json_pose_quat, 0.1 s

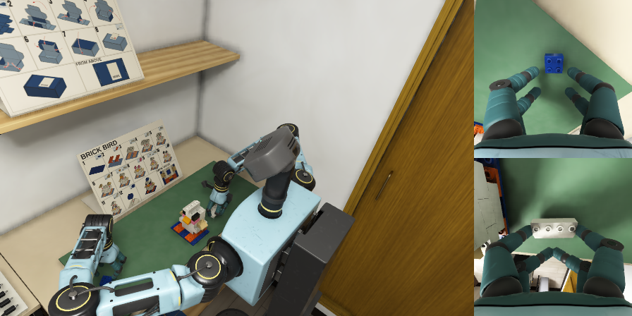R 351 -180 47, 0 0 -100, 16 -99 0, 57, tips 19 -35 130, 19 38 131, -19 5 124, -19 -6 124. L 431 292 59, 0 0 -100, 82 57 0, 41, tips 18 29 132, 19 -28 131, -19 -28 131, -19 28 131. Base. Camera -180 582 1027, 43 -68 -59, -78 -61 14
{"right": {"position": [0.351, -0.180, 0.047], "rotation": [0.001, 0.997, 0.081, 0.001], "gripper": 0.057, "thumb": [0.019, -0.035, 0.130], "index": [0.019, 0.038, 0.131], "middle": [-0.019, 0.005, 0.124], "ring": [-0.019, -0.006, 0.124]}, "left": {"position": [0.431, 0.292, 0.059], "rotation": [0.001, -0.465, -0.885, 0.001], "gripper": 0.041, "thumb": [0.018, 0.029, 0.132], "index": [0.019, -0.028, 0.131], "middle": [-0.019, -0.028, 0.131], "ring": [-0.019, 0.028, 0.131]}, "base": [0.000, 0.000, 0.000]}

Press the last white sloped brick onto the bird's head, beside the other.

{"right": {"position": [0.352, -0.172, 0.096], "rotation": [0.001, 0.997, 0.079, 0.001], "gripper": 0.042, "thumb": [0.019, -0.003, 0.121], "index": [0.019, -0.009, 0.114], "middle": [-0.019, -0.007, 0.117], "ring": [-0.019, 0.007, 0.117]}, "left": {"position": [0.430, 0.292, 0.059], "ring": [-0.019, 0.029, 0.131]}}
